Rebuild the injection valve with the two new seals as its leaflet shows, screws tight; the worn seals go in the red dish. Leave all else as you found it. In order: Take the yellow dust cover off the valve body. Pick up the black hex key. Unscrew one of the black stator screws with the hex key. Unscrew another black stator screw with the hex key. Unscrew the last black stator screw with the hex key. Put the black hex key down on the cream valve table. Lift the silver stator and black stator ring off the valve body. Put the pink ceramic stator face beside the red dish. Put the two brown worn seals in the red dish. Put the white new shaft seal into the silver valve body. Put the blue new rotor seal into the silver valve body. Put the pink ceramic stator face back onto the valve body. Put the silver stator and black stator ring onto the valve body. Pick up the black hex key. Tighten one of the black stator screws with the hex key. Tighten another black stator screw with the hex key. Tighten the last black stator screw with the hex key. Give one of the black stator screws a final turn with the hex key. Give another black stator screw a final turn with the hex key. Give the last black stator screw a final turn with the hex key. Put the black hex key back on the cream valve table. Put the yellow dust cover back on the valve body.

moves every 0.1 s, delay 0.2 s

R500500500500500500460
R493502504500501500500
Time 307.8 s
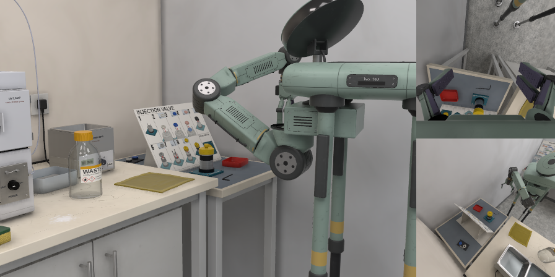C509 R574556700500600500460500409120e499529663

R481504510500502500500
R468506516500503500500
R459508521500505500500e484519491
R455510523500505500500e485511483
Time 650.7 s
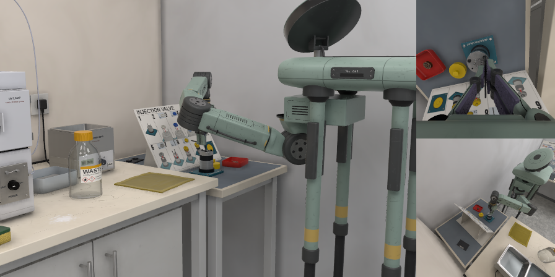C509 R494581742500600500417500445003e488543655

R505498501500532500500
R501495500499505500500
R496496498499476500500
R493498497500453500500
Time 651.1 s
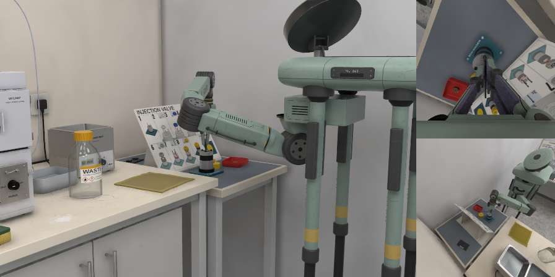C509 R497580743500600500400500499003e488544657

R492499495501443500500
R493500494501442500500e505489489
R496500493501442500500
R497500492500442500500
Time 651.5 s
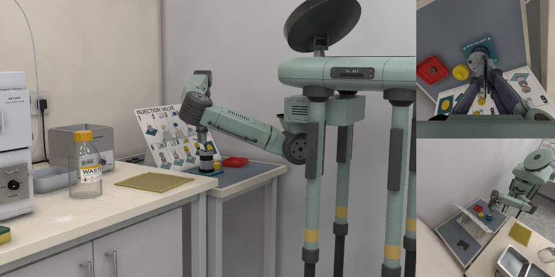C509 R494579742500600500423500436003e490539655

R499500491500441500500e505491489
R501500491500442500500e503496490
R503500492500443499500e500502492
R504499492500443499500e500501493
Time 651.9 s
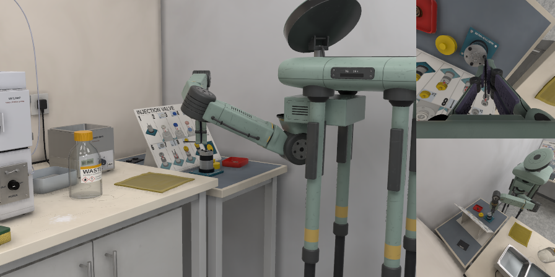C509 R493579738500600500499500400003e492534650

R505500493500441500500e500501493
R507500495500442500500e503496493
R508500497500442500500e502497497
R509500498500441500500e501499499
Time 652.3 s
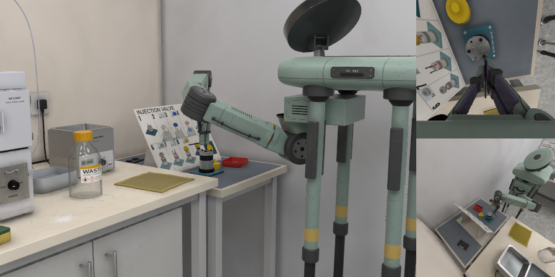C509 R495579735500600500575500434003e492534646

R509500500500441500500e501498500
R508500502500442500500e500499503
R508500504500442499500e499501505
R507500505500442499500e497504507
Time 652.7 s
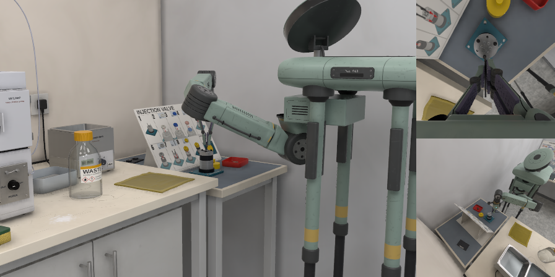C509 R499579735500600500599500515003e493533645

R506500507500441500500e497504509
R504500508500441500500e497503510
R502500509500441500500e500498509
R500500509500441500500e501495508
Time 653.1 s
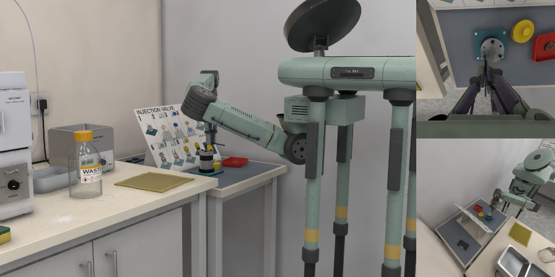C509 R502579738500600500544500590003e492534649

R498500509500441500500e499501509
R497500508500444500500e500499507
R497500505500460500500e499502505
R498499503500477500500e496507504
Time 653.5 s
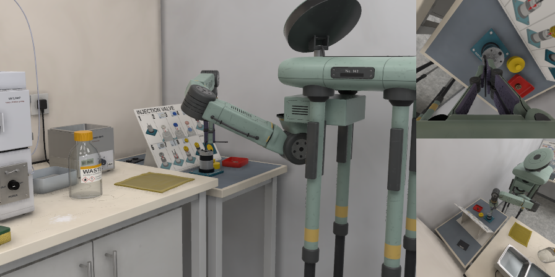C509 R501579741500600500461500592003e492533653

R499500501500489500500
hold
hold
hold
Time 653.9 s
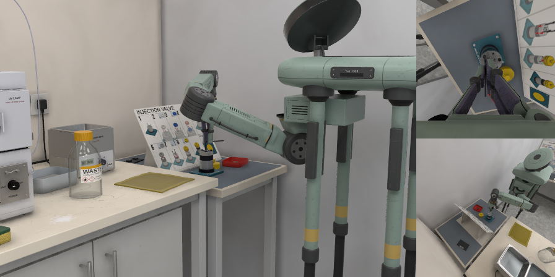C509 R501579742500600500442500581003e491534654

R500500500501500498500
R500500500502500497500
R499499499502500497500
hold
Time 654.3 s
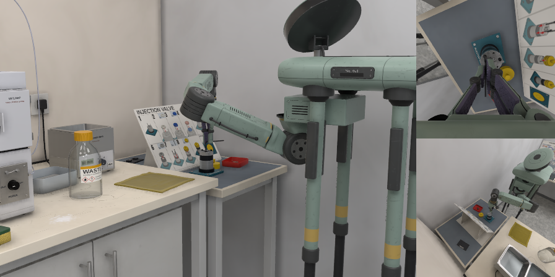C509 R501579742502600501442500581003e491535653

R500500500
hold
hold
hold
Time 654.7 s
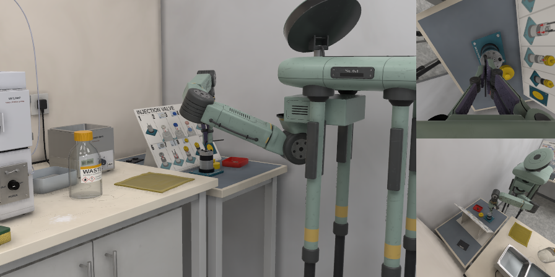C509 R501579742504600502442500581003e491536652

R500501501
R501502501
R501504501
R500504500501500500500
R500504500
hold
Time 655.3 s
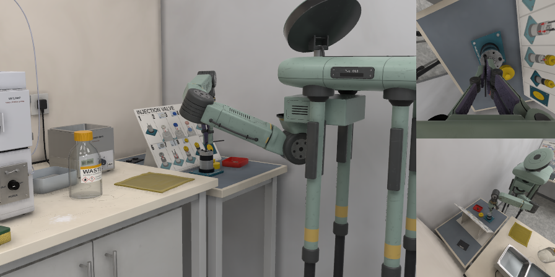C509 R501580742504600502442500581003e491536653

hold
R499501500
R499499499
R499501499
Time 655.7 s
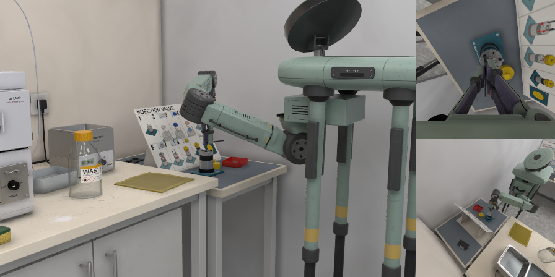C509 R501580742503600503442500581003e491536652

R500503500
R500503500
R500502500
hold
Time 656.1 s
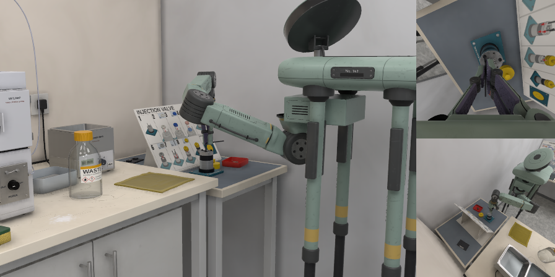C509 R501580742504600503442500581003e490537652

hold
R502501497499524500500e495513503
R504500494499549500500
R503500492500559500500e494516502
R501500491500559499500e498506498
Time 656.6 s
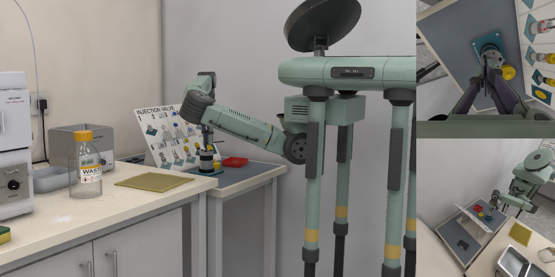C509 R501580742504600502453500588003e490538652

R499500491500559500500e501497495
R497500491500559500500e501498496
R496500492500559500500e502496496
R494500494499558500500e500501498
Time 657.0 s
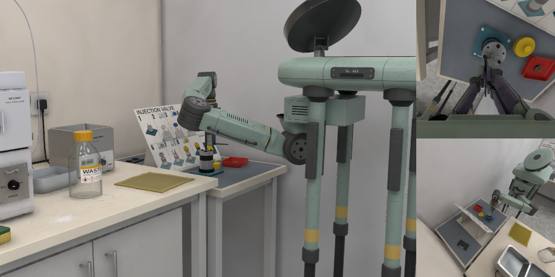C509 R502581738504600499537500593003e488542652

R493500495499558501500e501498498
R492500497500559500500e501498498
R492500498500558500500e501497497
R492500500500558500500e500500499
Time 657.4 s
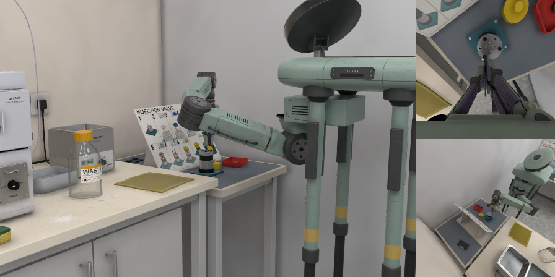C509 R499581735501600495598500520003e489541650

R492500502500559500500e500500499
R493500504500559500500e500500501
R493500505500560500500e501497501
R495500506500559500500e498505503
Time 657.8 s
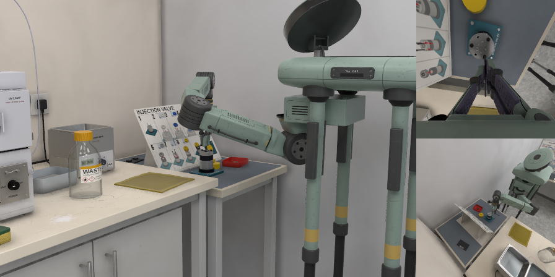C509 R496581735498600496586500448003e489541650

R497500507500558500500e499502503
R498500508500560500500e499502504
R500500509500558500500e499502504
R501500508500554500500e499501503
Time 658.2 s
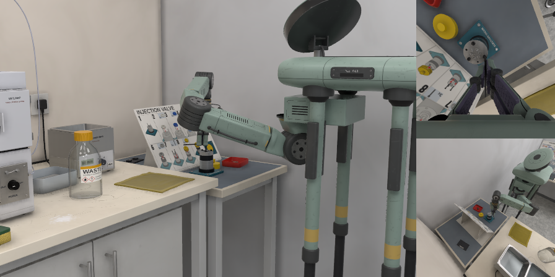C509 R493581738496600499514500401003e489542651

Re500499500
R500500500500503500500
R499496498500495500500
R500493498500493500500
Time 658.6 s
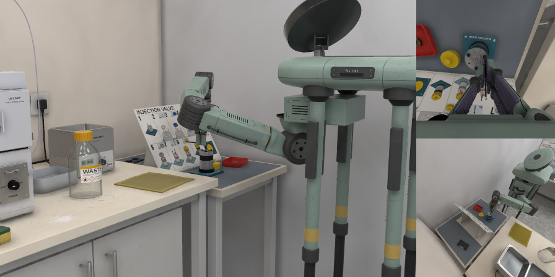C509 R494581741496600502449500414003e489542652

R500494498500477500500
R501498497500457500500e505488498
R503500495500447500500
R504500495500446500500
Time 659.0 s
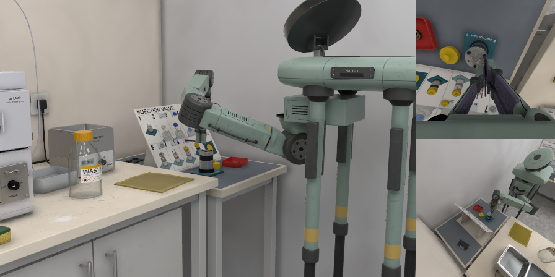C509 R493579740496600502465500406003e489539652

R506500496500447500500e506486498
R507500497500447500500e501497500
R508500498500446500500e501498501
R509500499500445500500e500500502
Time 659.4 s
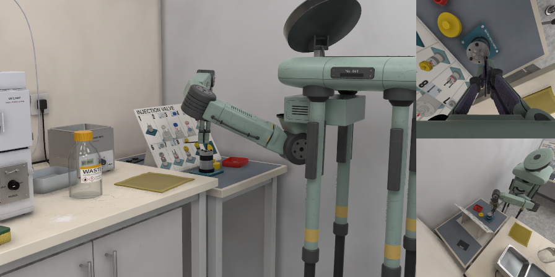C509 R495579738496600498543500410003e492533651

R510500500500446500500e501498502
R510500502500445500500e500500503
R510500504500446500500e498503505
R510500506501444500500e499501505
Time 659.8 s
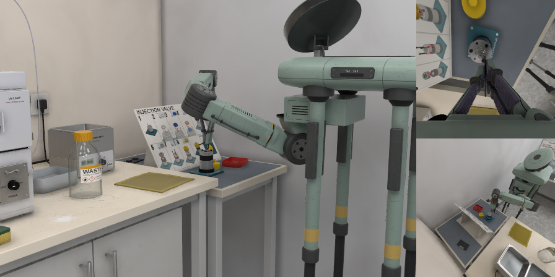C509 R499579738498600495595500469003e493532651

R510500507500445500500e500499505
R509500508500445500500e501498506
R507500510500446500500e498503506
R506500511500445500500e496507508
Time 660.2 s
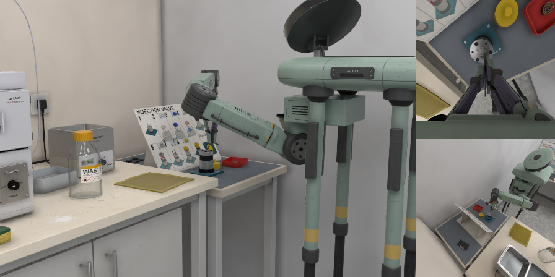C509 R503579740502600496588500548003e492532654

R504500511500446500500e498504507
R503500511500445500500e498504506
R501500511501444500500e499502505
R500500511501445500500e500500505
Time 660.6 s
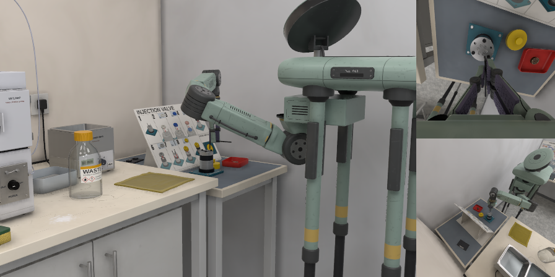C509 R506579744504600498527500596003e492533657

R498500510500445500500e499501506
R497500509500448500500e502496504
R497501505500462500500e504492501
R498501502500478500500
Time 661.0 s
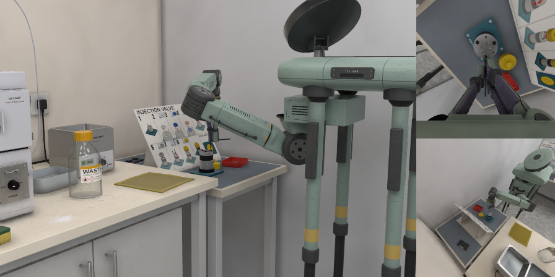C509 R506579749504600502448500585003e491534659

R499501500500491500500
R500501500500497500500
R500500500
hold
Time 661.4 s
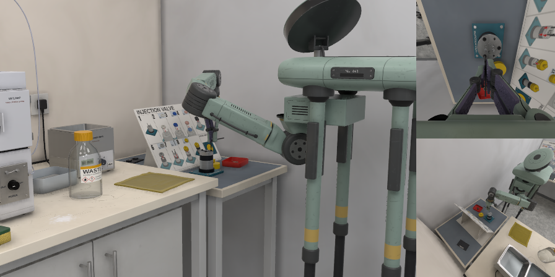C509 R505579750503600504420500560003e493532659

hold
R500501501
R500502501
R500504500
R500504500
